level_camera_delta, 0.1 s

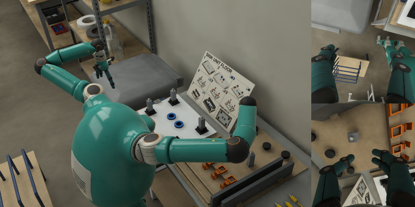R 305 1161 1065, -1 100 0, -97 -1 -23, 41, tips 0 -29 145, 12 29 146, -12 28 146. L -389 1082 1540, 0 100 0, 63 0 -78, 126, tips 0 75 145, 12 -74 147, -12 -74 147. Base. Camera 2158, -6 64 77, 100 9 0

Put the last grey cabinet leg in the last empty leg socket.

R533509480500499499501t500500500i500499500 L500500500 B500500500
